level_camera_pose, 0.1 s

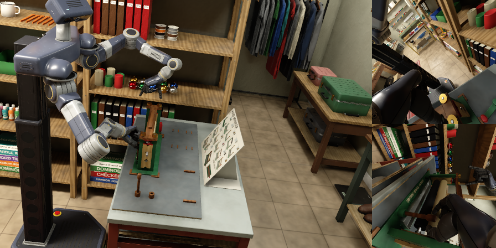R -106 980 1593, 72 69 4, 0 -6 100, 18, tips 15 24 124, 15 70 126, 6 44 74, -10 40 66, -21 39 60. L -84 836 1896, 0 100 0, 100 0 0, 71, tips 15 12 123, 15 -103 125, 6 -44 75, -10 -40 66, -21 -39 60. Base. Camera 1114, 7 46 89, 99 -14 0
R473745648572569504500494600018t500500500i500500500m500500500r500500500l500500500 L479709724500600500600500500071t500500500i500500500m500500500r500500500l500500500 B500500500

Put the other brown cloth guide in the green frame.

R472743648572569504500494600018i500499500m500499499 Li500498499l501500499
